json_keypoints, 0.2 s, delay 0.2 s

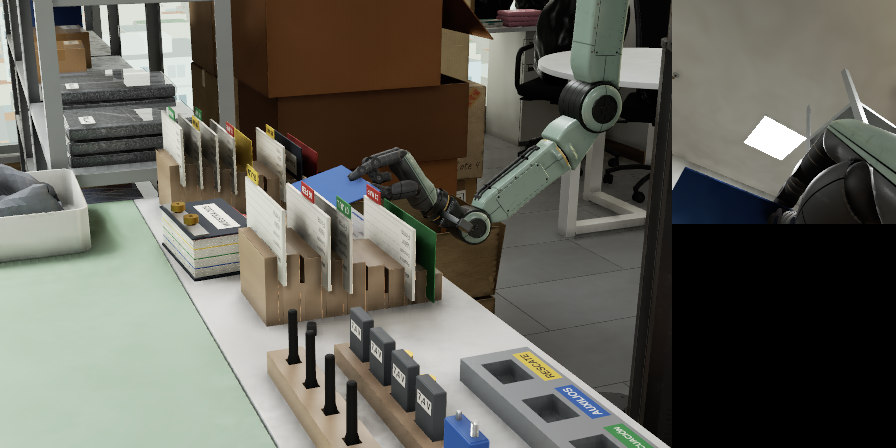R 524 234 109, 87 49 -4, 16 -20 97, 0, tips 20 50 147, 23 63 150, 8 54 76, -14 52 67. Base. Camera 286 1945 583, 15 -94 -31, -99 -16 -1
{"arm": {"points": [419.0, 175.6, 114.1, 522.1, 236.0, 99.1, 525.3, 232.0, 118.4], "thumb": [19.8, 49.5, 147.3], "index": [22.9, 62.9, 149.7], "middle": [7.8, 54.4, 75.6], "ring": [-13.6, 51.7, 67.1]}, "base": [0.0, 0.0, 0.000]}

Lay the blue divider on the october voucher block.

{"arm": {"points": [419.2, 175.6, 81.8, 522.2, 236.0, 66.6, 525.5, 232.0, 85.9], "thumb": [27.5, 83.5, 129.4], "index": [29.2, 27.5, 128.9], "middle": [7.8, 54.4, 75.4], "ring": [-13.6, 51.7, 67.0]}, "base": [0.1, 0.0, 0.000]}
